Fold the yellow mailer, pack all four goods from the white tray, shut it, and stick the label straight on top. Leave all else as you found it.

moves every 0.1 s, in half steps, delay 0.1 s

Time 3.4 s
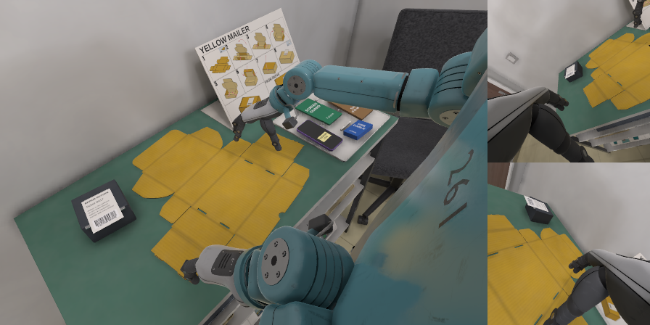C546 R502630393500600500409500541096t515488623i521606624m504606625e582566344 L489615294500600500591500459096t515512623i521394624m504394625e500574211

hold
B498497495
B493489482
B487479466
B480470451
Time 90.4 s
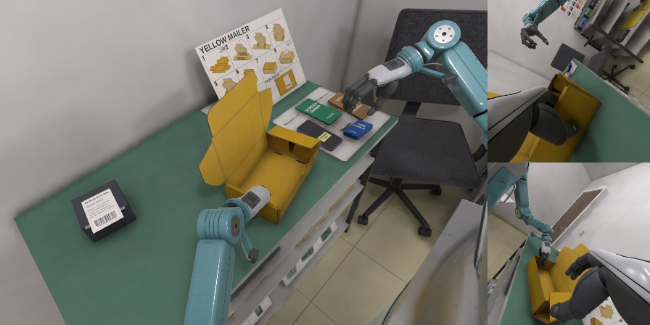C546 R568614400461591487413459473060t515509624i521584626m504584625e635611361 L499659360494591540436527428003t517460622i521441624m505442622e477634256

R489500491 L489504491 B500493500
R489502491 L488504489t500484494 B500492500
R488502489 L488504489 B500492500
R486502488 L486504488 B500491500
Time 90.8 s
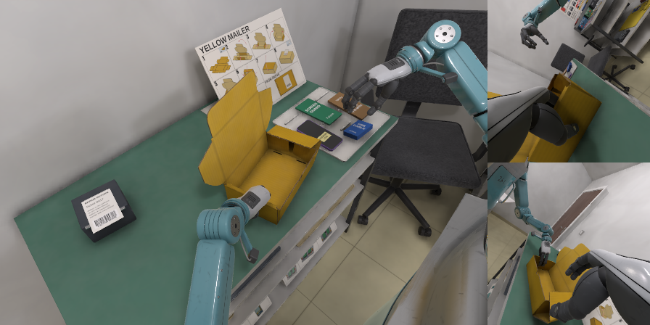C546 R568614401461591487413459473060t515509624i521584626m504584625e638613363 L499659360494592540436527428004t517460622i521441624m505442622e478634256

R485500486 L485504486 B500490500
R486500488 L485504486 B500490500
R485500486 L483504485 B500489500
R483500483 L481504484 B500489500
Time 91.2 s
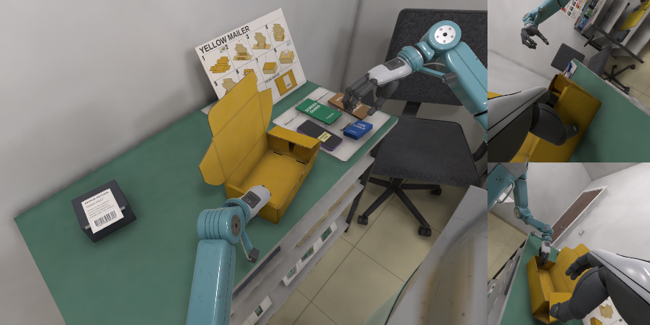C546 R568614401461591487413459473060t515509624i521584626m504584625e641614365 L499659360494592540436527428004t517460622i521441624m505442622e479634256

R483500483 L481504484 B500488500
R481500484 L480504482 B500487500
R480502482 L480504482 B500487500
R480502482 L480504482 B500487500
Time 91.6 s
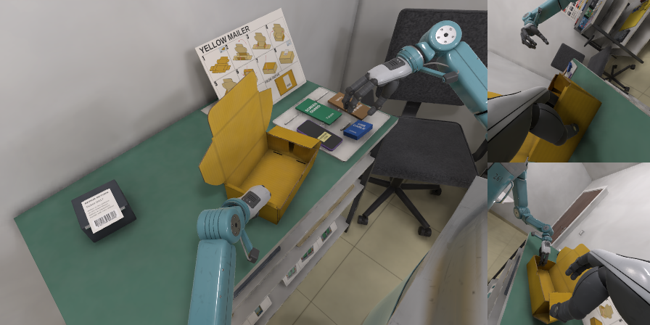C546 R568614401461591487413459473060t515509624i521584626m504584625e644615368 L499659360494592540436527428004t517460622i521441624m505442622e481634256

R479500480 L479504480 B499486500
R479500480 L478504479 B499485500
R478500479 L478504479 B500485500
R478500479 L477504477 B500485500
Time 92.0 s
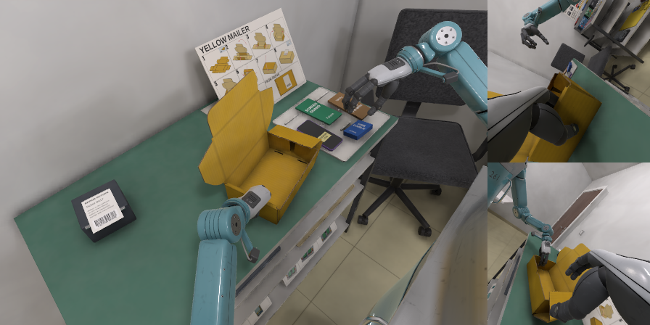C546 R568614401461591488413459473060t515509624i521584626m504584625e647616371 L499659360494591540436527428004t516460622i521441624m505442622e483634256

R477500477 L477504477 B500484500
R477500477 L477504477 B500484500
R476500480 L477504477 B500484500
R477500477 L476504476 B500484500
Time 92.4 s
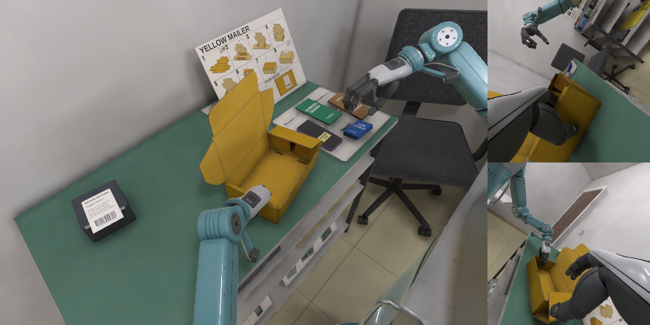C546 R568614401461591487413459473060t515509624i521584626m504584625e651617376 L499659361494592540436527428004t516460622i521442624m505442622e485633256

R476500476 L476504476 B500483500
R476500476 L474504477 B500483500
R477500477 L474504477 B500483500
R474500477 L476504476 B500483500
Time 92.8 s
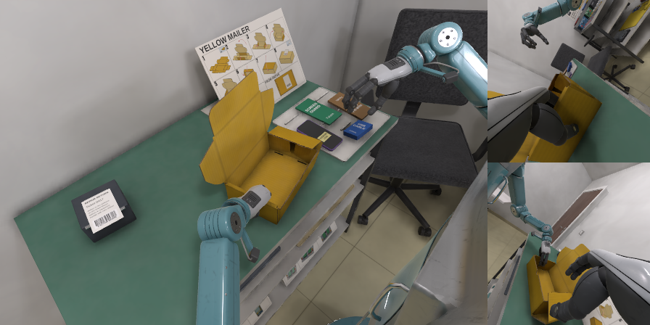C546 R568614401461591487413459473060t515509624i521584626m504584625e655618382 L499659361494592540436527428004t516460622i521442624m505442622e487632256

R474502477 L474504477 B500483500
R476500476 L474504477 B500483500
R476500476 L476504476 B500483500
R474500477 L476504476 B500483500
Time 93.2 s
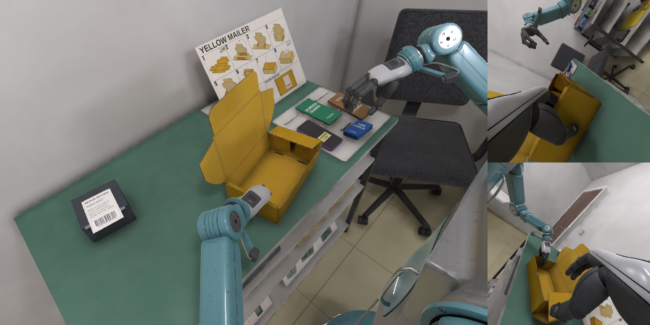C546 R568614401461591487413459473060t515509624i521584626m504584625e660619389 L499659361494592540436527428004t516460622i521442624m505442622e491631256

R475500478 L476504476 B500484500
R477500477 L476504476 B500484501
R476500476 L474504477 B499483501
R476500476 L474504477 B499483500
